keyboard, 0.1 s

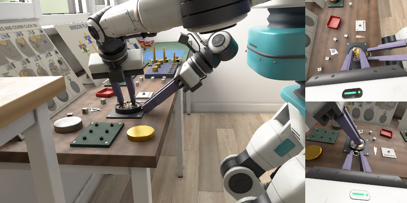R -26 253 749, -78 62 13, 16 0 99, 24. L -87 235 760, 6 83 55, 100 -5 -3, 23. Base. Camera 272, -2 31 95, 100 6 0

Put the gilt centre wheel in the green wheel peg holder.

R> x10 L> r2 x3
